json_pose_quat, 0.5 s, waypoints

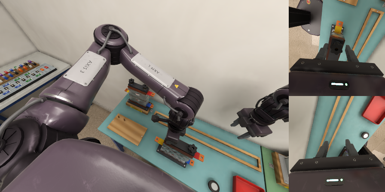R 519 -261 265, 0 0 -100, -87 -50 0, 52. L 349 16 238, 0 0 -100, 99 15 0, 52. Base. Camera 124 35 779, 56 31 -77, 48 -88 0
{"right": {"position": [0.519, -0.261, 0.265], "rotation": [0.002, -0.865, 0.501, 0.001], "gripper": 0.052}, "left": {"position": [0.349, 0.016, 0.238], "rotation": [0.000, 0.652, 0.758, 0.001], "gripper": 0.052}, "base": [0.000, 0.000, 0.000]}

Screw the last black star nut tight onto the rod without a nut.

{"left": {"position": [0.349, 0.015, 0.238], "rotation": [-0.001, 0.563, 0.827, 0.001], "gripper": 0.012}}
